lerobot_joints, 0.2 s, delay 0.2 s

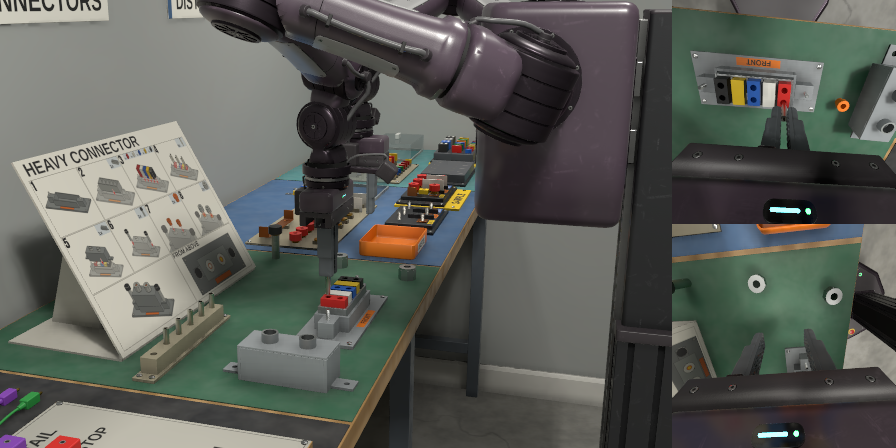R joints 128 48 -125 130 -70 15 -103, 372 -191 132, 0 0 -100, -100 0 0, 47. L joints 113 22 -111 124 -68 11 10, 345 49 99, -1 0 -100, 1 100 0, 7. Torso joints 739. Base. Camera 11 1108 464, 28 -92 -26, -96 -29 0
{"right_j1.pos": 128.2, "right_j2.pos": 48.2, "right_j3.pos": -125.0, "right_j4.pos": 130.2, "right_j5.pos": -70.3, "right_j6.pos": 15.3, "right_j7.pos": -102.8, "right_grip.pos": 43, "left_j1.pos": 112.8, "left_j2.pos": 21.6, "left_j3.pos": -111.1, "left_j4.pos": 123.9, "left_j5.pos": -68.4, "left_j6.pos": 11.0, "left_j7.pos": 10.0, "left_grip.pos": 6, "t1.pos": 738.7, "forward.pos": 0.0, "left.pos": 0.0, "turn_left.pos": 0.0}

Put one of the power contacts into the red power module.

{"right_j1.pos": 128.2, "right_j2.pos": 48.2, "right_j3.pos": -125.0, "right_j4.pos": 130.2, "right_j5.pos": -70.3, "right_j6.pos": 15.3, "right_j7.pos": -102.7, "right_grip.pos": 43, "left_j1.pos": 111.8, "left_j2.pos": 21.3, "left_j3.pos": -111.9, "left_j4.pos": 123.5, "left_j5.pos": -67.8, "left_j6.pos": 9.7, "left_j7.pos": 9.8, "left_grip.pos": 0, "t1.pos": 738.7, "forward.pos": 0.0, "left.pos": 0.0, "turn_left.pos": 0.0}
